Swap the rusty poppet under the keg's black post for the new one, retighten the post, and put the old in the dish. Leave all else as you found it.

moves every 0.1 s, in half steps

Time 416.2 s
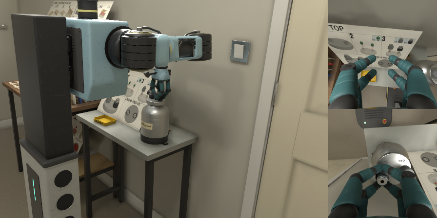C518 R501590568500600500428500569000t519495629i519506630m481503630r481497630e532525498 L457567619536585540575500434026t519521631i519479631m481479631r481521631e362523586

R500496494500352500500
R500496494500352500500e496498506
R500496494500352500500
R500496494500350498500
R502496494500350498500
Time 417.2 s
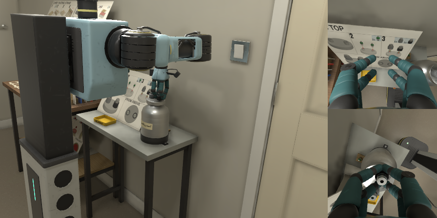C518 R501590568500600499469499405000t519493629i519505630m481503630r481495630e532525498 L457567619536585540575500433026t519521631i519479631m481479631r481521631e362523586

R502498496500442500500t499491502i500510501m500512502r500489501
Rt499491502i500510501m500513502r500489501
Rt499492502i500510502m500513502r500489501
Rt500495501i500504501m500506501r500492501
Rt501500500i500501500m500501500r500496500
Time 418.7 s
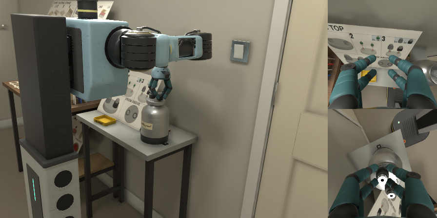C518 R501588568500600500403500475016t519484631i519516631m481516631r481484631e532524498 L457567619536585540575500434026t519521631i519479631m481479631r481521631e362523586

R500498496500648500500
R500500498500648500500e498498504
R500500498500648500500
R500500498500648500500
R500498496500648500500e498496504
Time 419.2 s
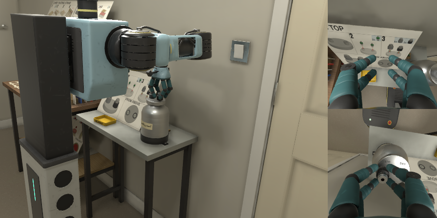C518 R501588568500600500429500570016t519484631i519516631m481516631r481484631e532524498 L457567619536585540575500433026t519521631i519479631m481479631r481521631e362523586

R500498496500650500500
R500498496500650500500e498492502 Le502500502
R500500496500648500500
R500500498502648500500
R500500498502648498500e498494500
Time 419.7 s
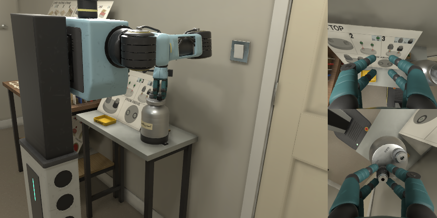C518 R501588568500600499524501597016t519484631i519516631m481516631r481484631e532523498 L457567619536585540575500434026t519521631i519479631m481479631r481521631e362522586

R500500496500648498500
R500500496500648500500
R500502496500648500500e498494500
R500504496502648500500
R500504498500648498500
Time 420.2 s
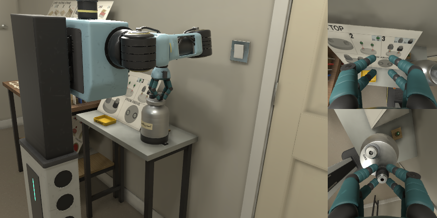C518 R501589568500600499595500530016t519484631i519516631m481516631r481484631e532522498 L457567619536585540575500434026t519521631i519479631m481479631r481521631e362523586

R498504498500648500500
R498504498500646500500t500506500i500494500m500494500r500506500e496498504
R500504496502632500500
R500504496500612498500t500506500i500494500m500494500r500506500
R500504496500576498500t500506500i500494500m500494500r500506500
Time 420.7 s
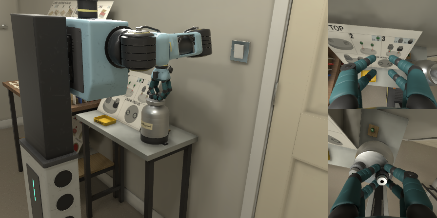C518 R501590568500600500580500439006t519489632i519511631m481511632r481489631e531521499 L457567619536585540575500433026t519521631i519479631m481479631r481521631e362523586

Rt500501500i500500499m500494500r500506500
Rt500503499i500498499m500498499r500502499
Rt499506497i500492497m500492496r500507497
Rt499511495i500485494m500486493r500513493
Rt499513494i500482491m500483491r500517491
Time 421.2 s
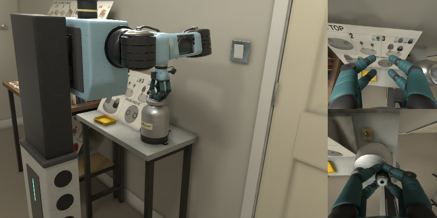C518 R501590568500600499567499426000t519492631i519508631m481507631r481493631e531522499 L457567619536585540575500434026t519521631i519479631m481479631r481521631e362523586

R500498496500486500500m500484491
R500498496500458500500m500484491
R500498496500426502500
R500498496500396502500e500500498
R500498496500376500500
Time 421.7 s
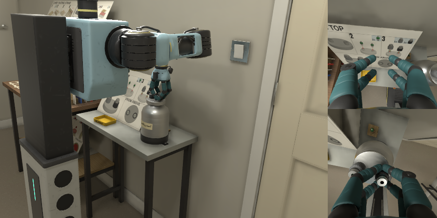C518 R501590568500600499588500452000t519494630i519507630m481505630r481493630e531522499 L457567619536585540575500433026t519521631i519479631m481479631r481521631e362523586

R500498496502366500500
R500498496500362500500
R500498496500362502500e500506498
R500498496500360500500
R500498496500360500500
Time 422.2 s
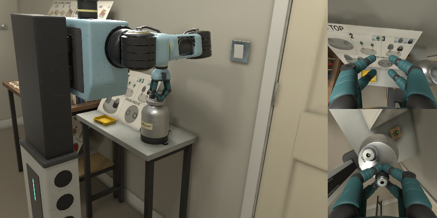C518 R501590568500600500590500543000t519494630i519507630m481505630r481493630e532523499 L457567619536585540575500434026t519521631i519479631m481479631r481521631e362523586

R500498494500360500500e500504502
R500498494500360500500
R500498496500360502500
R500498496500360502500e498502504
R500498496500360500500
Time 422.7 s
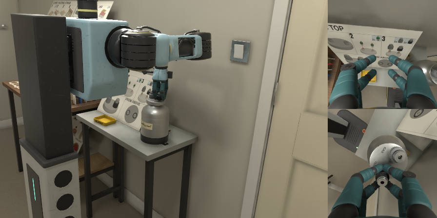C518 R501590568500600500515500599000t519495630i519507630m481505630r481494630e532524498 L457567619536585540575500434026t519521631i519479631m481479631r481521631e362523586

R500498496500362500500
R500498496500362500500e498500502
R500498494500360500500
R500498494500360500500
R500498494500360500500
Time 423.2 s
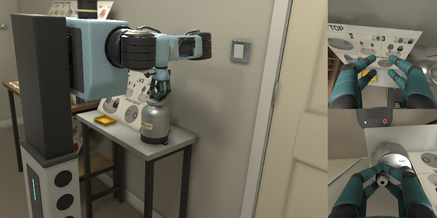C518 R501590568500600500427500569000t519495630i519507630m481505630r481494630e532524498 L457567619536585540575500434026t519521631i519479631m481479631r481521631e362523586

R500498496500360500500e498498502
R500498494500360500500
R500498494500360500500
R500498496500360500500
R500498496500360500500
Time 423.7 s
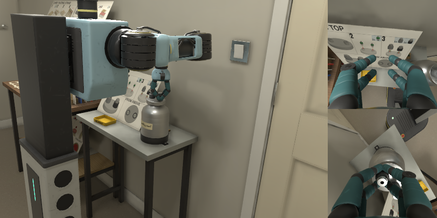C518 R501590568500600500402500479000t519495630i519507630m481505630r481494630e532525498 L457567619536585540575500434026t519521631i519479631m481479631r481521631e362523586

R500498496500362500500e496498506
R500498496500362500500
R500498496500360500500
R500498496500368500500
R500498496500382500500
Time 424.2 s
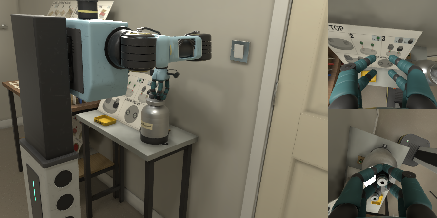C518 R501590568500600499461499408000t519495630i519507630m481505630r481494630e532525498 L457567619536585540575500434026t519521631i519479631m481479631r481521631e362523586

R500496496500412500500
R500494496502446500500e498494504
R500492496
R500492496
R500494496
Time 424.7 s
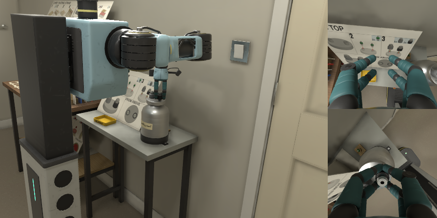C518 R501589568500600500500500400000t519495630i519507630m481505630r481494630e532524498 L457567619536585540575500433026t519521631i519479631m481479631r481521631e362523586

hold
hold
hold
R500488496
R500476496
R500464496
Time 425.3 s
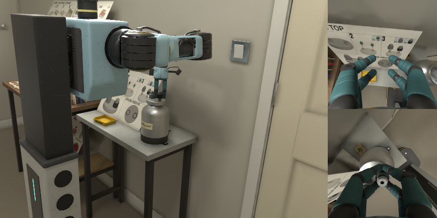C518 R501588568500600500500500400000t519495630i519507630m481505630r481494630e532524498 L457567619536585540575500434026t519521631i519479631m481479631r481521631e362523586

R502458494 L500498496
R510450484500500498500 L506498490500502500500
R525446471504500496500 L515498482500506500500
R550454445514500490500 L529500467500512500500
R570470422524500485500e577474402 L541500453500520500500
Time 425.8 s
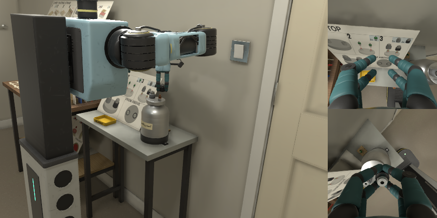C518 R505578564502600503500503400000t519495630i519507630m481505630r481494630e537519493 L459567617537585539573500431026t519521631i519479631m481479631r481521631e363523587

R581486406535500481500e584474374 L554500442500528500500
R581496402539500479500e576482362 L560500434500536500500
R577500404541500477500 L562500430500542500500
R575502406541500477500 L562500430500546500500
R573504410539500479500 L562502432500548500500
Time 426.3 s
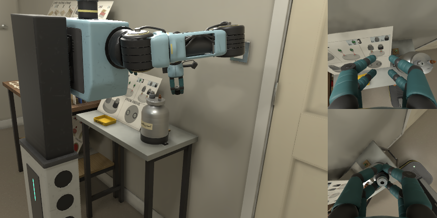C518 R521577547517594529502529404000t519495630i519507630m481505630r481494630e552516466 L471567604545585529554500416026t519521631i519479631m481479631r481521631e370525592

R569502414535500481500 L562502432500550500500e545506525
R560502426526500485500 L560502432500550498500e545502523
R546502439518500489500 L560500432500550498500e549506521
R529502461 L560502432500548498500e553508524
L562504430500548500500
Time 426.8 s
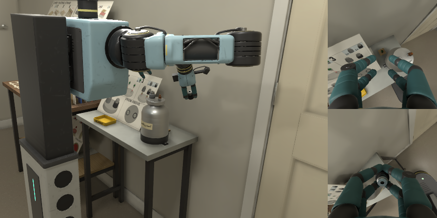C518 R533577534526585546506546411000t519495630i519507630m481505630r481494630e555519442 L483568591552585512523500403026t519521631i519479631m481479631r481521631e380526597

L564510426500548500500
L568514422500548500500
L568522418498540498500
L568528420500532498500
L558532430
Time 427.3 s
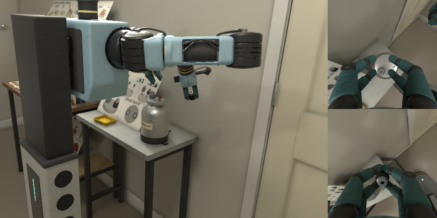C518 R534577533526585546506546411000t519495630i519507630m481505630r481494630e554519441 L497571575553585496493500400026t519521631i519479631m481479631r481521631e396530601

L548532441
L531528459
L519520473
L508512486
hold
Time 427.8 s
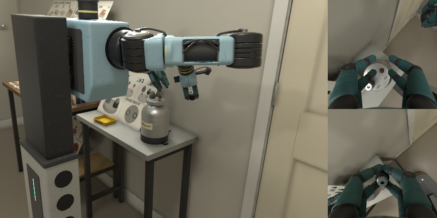C518 R534577533526585546506546411000t519495630i519507630m481505630r481494630e554519441 L504577567553585494489500401026t519521631i519479631m481479631r481521631e405533601

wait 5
R498500500
L498500500
hold
hold
R498498500
hold
hold
